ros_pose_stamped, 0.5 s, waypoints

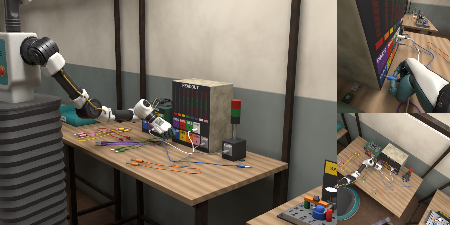R 567 -460 882, 49 -14 -86, -27 -96 0, 2, tips 18 34 106, 18 57 108, 6 45 63, -10 43 56, -22 41 51. Base. Camera -1017 -1583 1435, 79 57 -21, 59 -81 0
pose: {position: {x: 0.5675, y: -0.4595, z: 0.8824}, orientation: {x: 0.955, y: -0.130, z: 0.264, w: 0.037}}
gripper: {position: 0.0015}
thumb: {thumb_x: 0.0179, thumb_y: 0.0341, thumb_z: 0.1064}
index: {index_x: 0.0185, index_y: 0.0565, index_z: 0.1080}
middle: {middle_x: 0.0065, middle_y: 0.0447, middle_z: 0.0626}
ring: {ring_x: -0.0098, ring_y: 0.0429, ring_z: 0.0561}
little: {little_x: -0.0218, little_y: 0.0415, little_z: 0.0509}
base: {forward: 0.0000, left: 0.0000, turn_left: 0.000}

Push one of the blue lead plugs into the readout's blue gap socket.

pose: {position: {x: 0.5909, y: -0.4637, z: 0.8845}, orientation: {x: 0.947, y: -0.149, z: 0.281, w: 0.042}}
gripper: {position: 0.0000}
thumb: {thumb_x: 0.0228, thumb_y: 0.0615, thumb_z: 0.0881}
index: {index_x: 0.0245, index_y: 0.0318, index_z: 0.0869}
middle: {middle_x: 0.0065, middle_y: 0.0453, middle_z: 0.0619}
ring: {ring_x: -0.0101, ring_y: 0.0437, ring_z: 0.0552}
little: {little_x: -0.0215, little_y: 0.0420, little_z: 0.0506}
base: {forward: 0.0001, left: 0.0000, turn_left: 0.000}
